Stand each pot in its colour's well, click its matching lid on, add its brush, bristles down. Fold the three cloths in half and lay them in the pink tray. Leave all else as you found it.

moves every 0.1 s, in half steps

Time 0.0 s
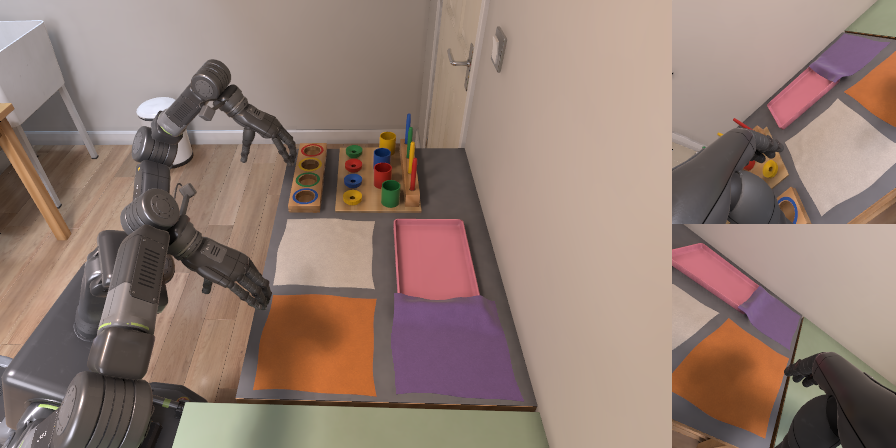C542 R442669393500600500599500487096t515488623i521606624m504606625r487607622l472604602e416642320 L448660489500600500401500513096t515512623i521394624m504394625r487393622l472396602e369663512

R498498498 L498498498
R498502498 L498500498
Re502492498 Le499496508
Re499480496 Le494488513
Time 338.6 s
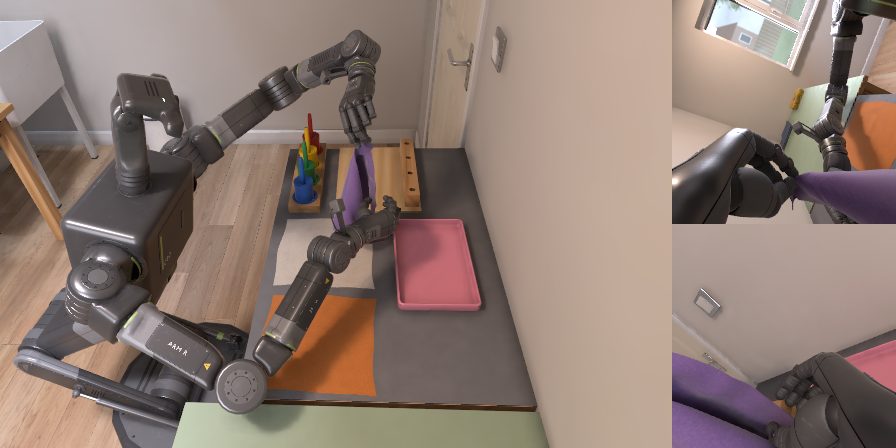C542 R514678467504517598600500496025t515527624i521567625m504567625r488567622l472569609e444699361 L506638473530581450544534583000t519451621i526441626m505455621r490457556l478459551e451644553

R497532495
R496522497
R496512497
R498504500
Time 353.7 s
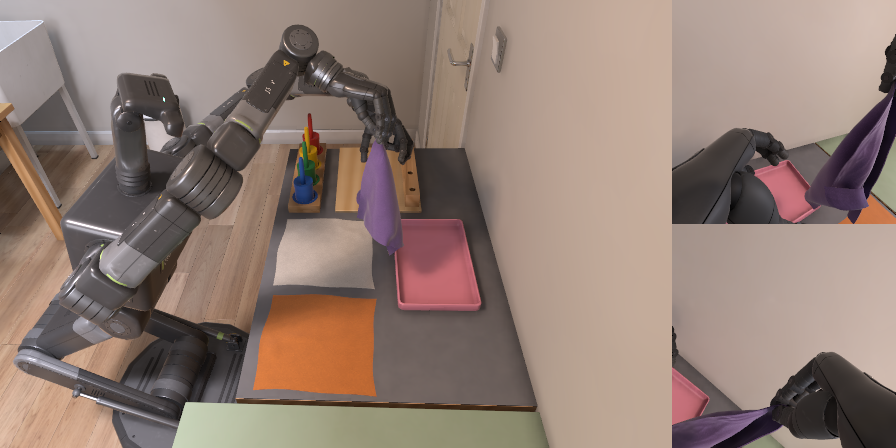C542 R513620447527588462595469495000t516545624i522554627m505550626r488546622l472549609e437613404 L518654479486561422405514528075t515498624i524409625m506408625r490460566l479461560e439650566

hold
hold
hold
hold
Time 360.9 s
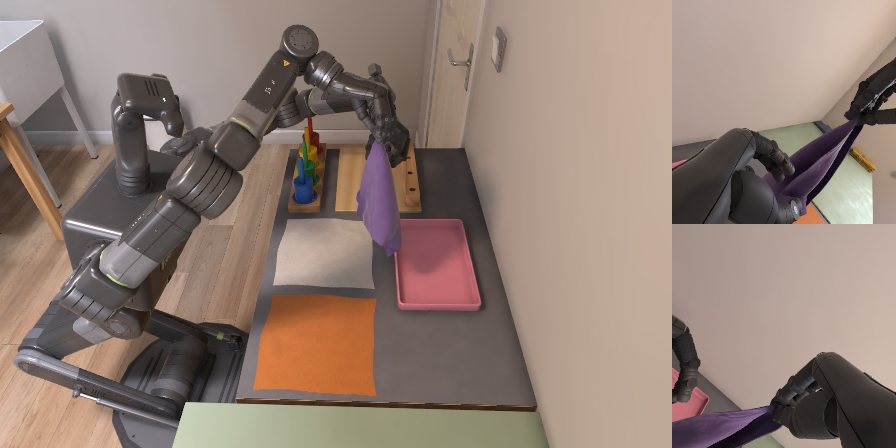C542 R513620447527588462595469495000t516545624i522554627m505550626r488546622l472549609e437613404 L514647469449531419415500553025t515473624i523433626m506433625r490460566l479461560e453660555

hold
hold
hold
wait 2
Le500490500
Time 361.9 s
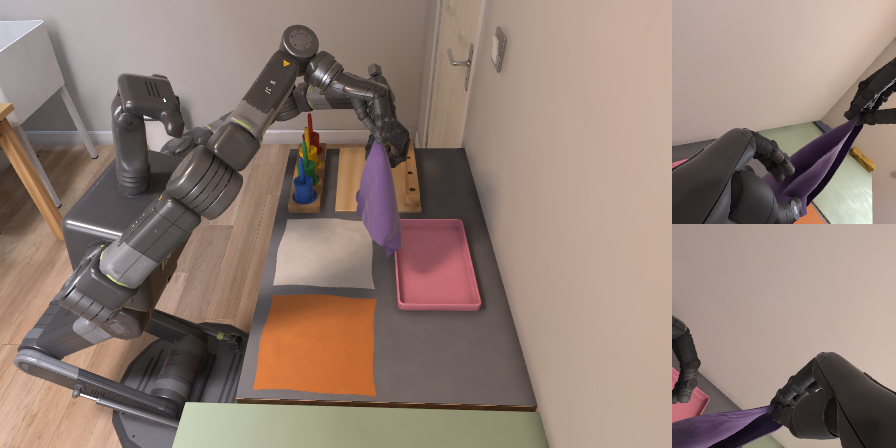C542 R513620447527588462595469495000t516545624i522554627m505550626r488546622l472549609e437613404 L514647469449531419415500553025t515473624i523433626m506433625r490460566l479461560e451654556

L498496498e494474499
Le498484498
hold
hold
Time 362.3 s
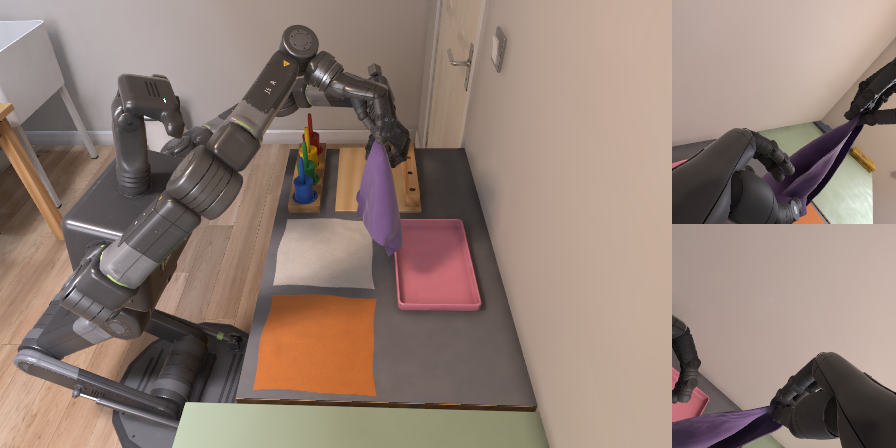C542 R513620447527588462595469495000t516545624i522554627m505550626r488546622l472549609e437614404 L514647469449531419415500553025t515473624i523433626m506433625r490460566l479461560e450650556

hold
hold
hold
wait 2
L491502489
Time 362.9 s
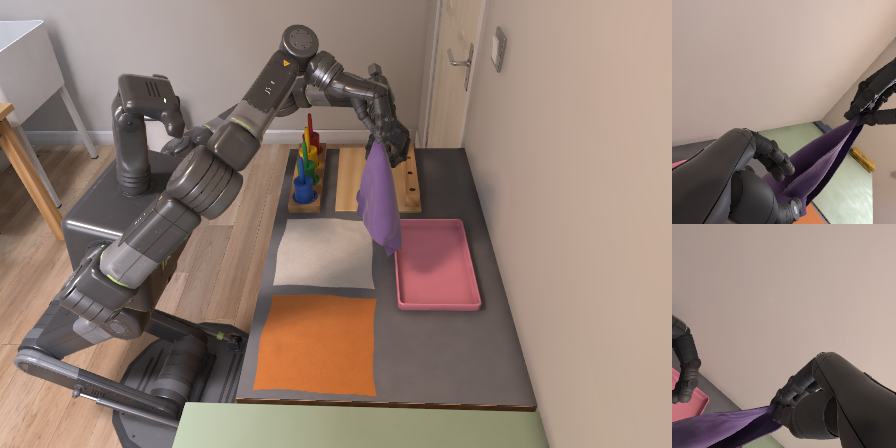C542 R513620447527588462595469495000t516545624i522554627m505550626r488546622l472549609e437613405 L514647469449531419415500553025t515473624i523433626m506433625r490460566l479461560e450650556

L485506480i500501500m500501500
L483506475e502510500
L483506475t500499500e504518501
L487504478
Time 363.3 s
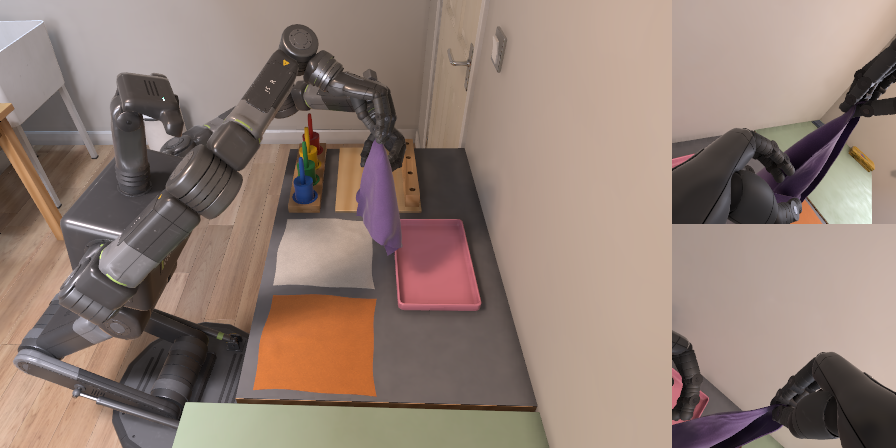C542 R513620447527588462595469495000t516545624i522554627m505550626r488546622l472549609e437613404 L511648464449531419415500553025t515473624i523434626m506434625r490460566l479461560e450652557

L490506482
L490500482e505506497
L488502484i500502500e506516497
L488502484i500501500m500501500
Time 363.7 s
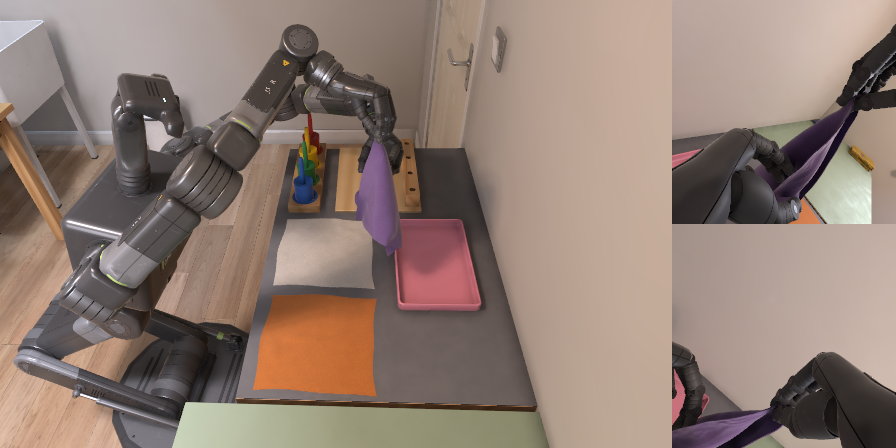C542 R513620447527588462595469495000t516545624i522554627m505550626r488546622l472549609e437613404 L510650461449531419415500553024t515472624i523434626m506434625r490460566l479461560e451654556

L492504485t500498500i500504500m500503500
L496502487t500497499i500503499m500502499e507510495
L499502490t500489497i499506498m500505498r500500498l500499498e509516493
L503500492t500496500i500504500m500504500r499500500l500499500e509514491
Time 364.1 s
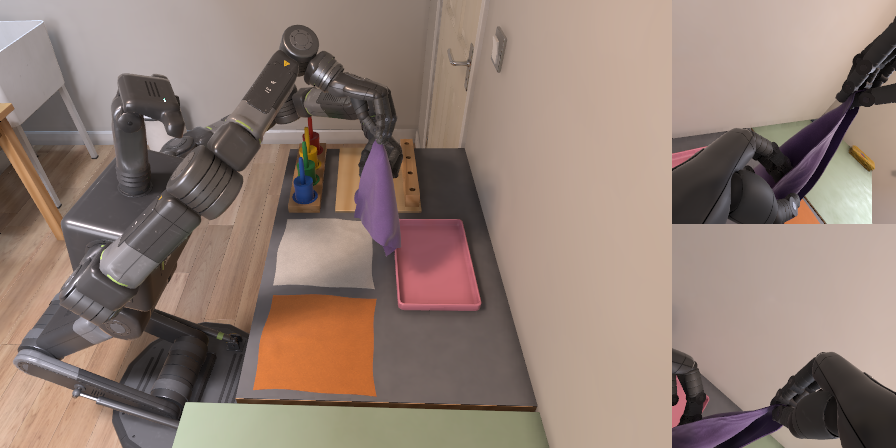C542 R513620447527588462595469495000t516545624i522554627m505550626r488546622l472549609e437613404 L509651459449531419415500553015t515468623i523439625m506437624r490460566l479461559e452657556

L503500494r500500501e507510493
Lt500501502m500502501r500500501l500500501
Lt500497499i500503499m500502499
Lt501486495i499508497m500507497r500500497l501500498
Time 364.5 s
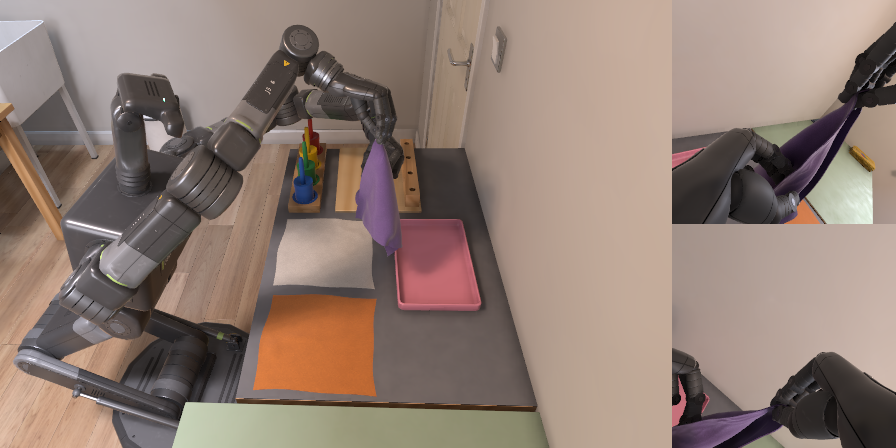C542 R513620447527588462595469495000t516545624i522554627m505550626r488546622l472549609e437613404 L510651458449531419415500553007t515464624i523443625m506441624r490460566l478460560e453658555

Lt500499500i500499500m500501500r500499500l501501500
Lt499504502r500500501
Lt500503501i500499501m500498501r500500501l500500501
Lt500502501i500499501m500499501
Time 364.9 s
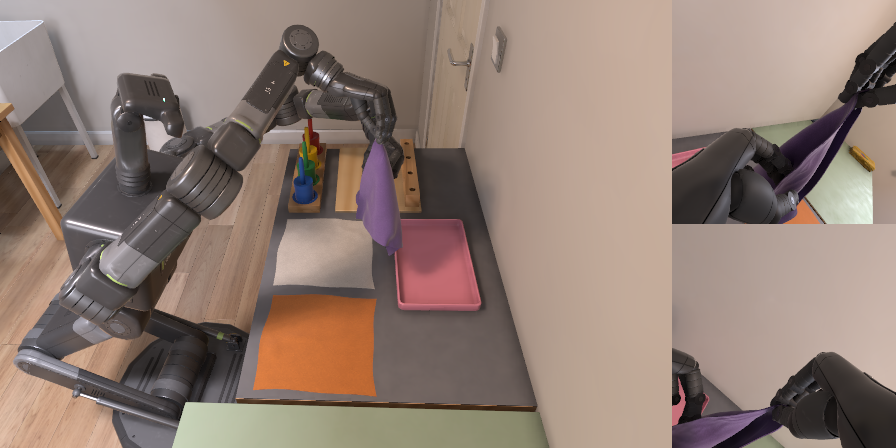C542 R513620447527588462595469495000t516545624i522554627m505550626r488546622l472549609e437613404 L510651458449531419415500553007t515464624i523442625m506442625r490460566l479461560e453658555

hold
hold
Lt500501500
hold
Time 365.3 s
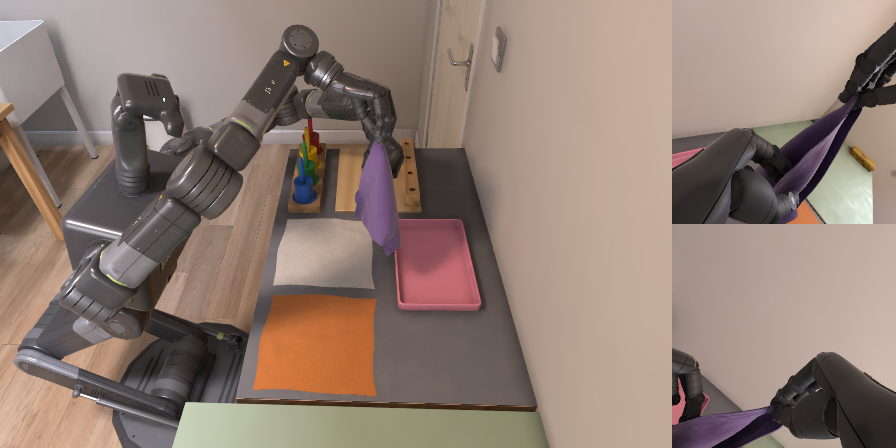C542 R513620447527588462595469495000t516545624i522554627m505550626r488546622l472549609e437613404 L510651458449531419415500553009t515465624i523441626m506441625r490460566l479461559e453658555

hold
hold
hold
hold
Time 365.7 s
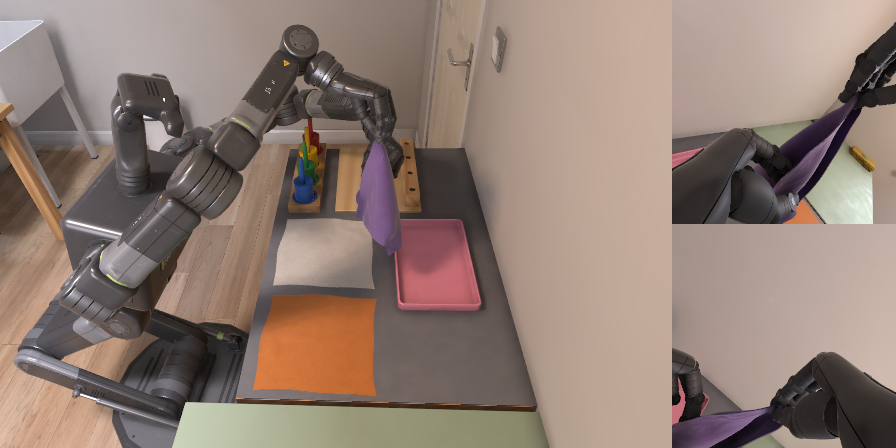C542 R513620447527588462595469495000t516545624i522554627m505550626r488546622l472549609e437613404 L510651458449531419415500553009t515466624i523441626m506441625r490460566l479461559e453658555

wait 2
R496496497 L499498496
R496494497 L501500496e507510495
R496492497 L501502496e507518495
R498494498 L501504496e505514495
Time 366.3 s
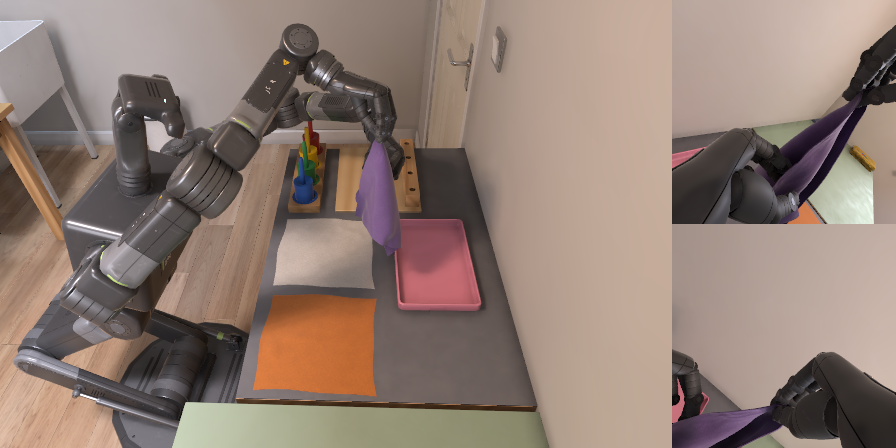C542 R513619447526588462595469495000t516545624i522554627m505550626r488546622l472549609e437613405 L510652458449531419415500553009t515466624i523441626m506441625r490460566l479461559e453659555

R496490497500500498500 L498502498505498497500e502508498
R496488497502500498500 L496506497506496497500e500504502
R496488497504500499500 L498510498506494497500
R496486497504498499500 L498508498507494495500e495504505
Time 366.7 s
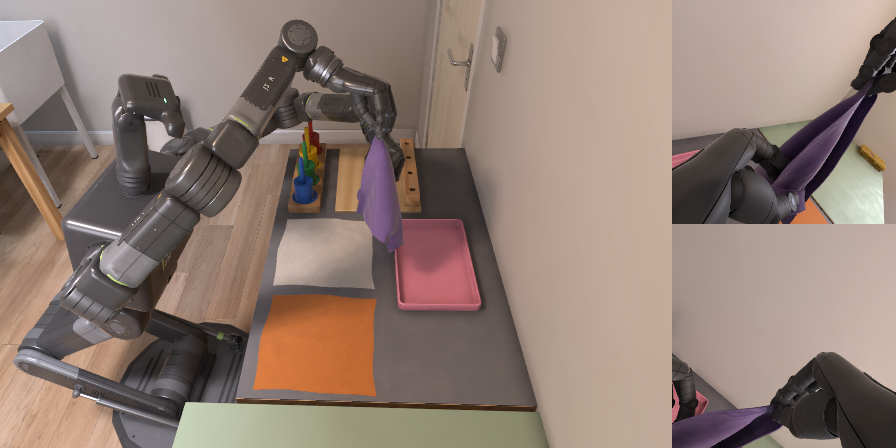C542 R513617447527589463595469494000t516545624i522554627m505550626r488546622l472549609e436613405 L511654458453535419414500551009t515466624i523441626m506441625r490460566l479461559e453660555

R497486495504498499500 L494510499509494495500e497504504
L496510499509494495500
R496490497504498499500 L496508497507494495500
R496488497 L496510497509494495500
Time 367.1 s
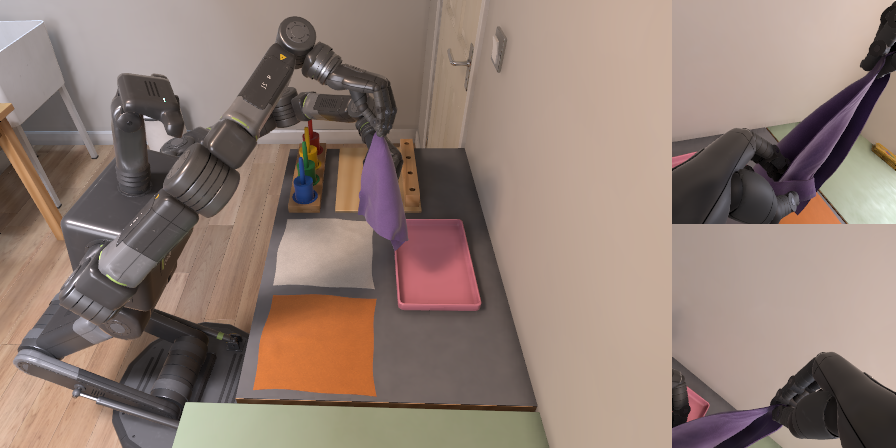C542 R513616447528590466595468495000t516545624i522554627m505550626r488546622l472549609e436612404 L510657458457540419412500547009t515466624i523441626m506441625r490460566l479461559e452660556

R497486495504500499500 L496510497509496495500
R496488497504500499500 L496508497507496495500
R496488497504498499500 L496508497506494497500
R496486497 L496508497508494497500
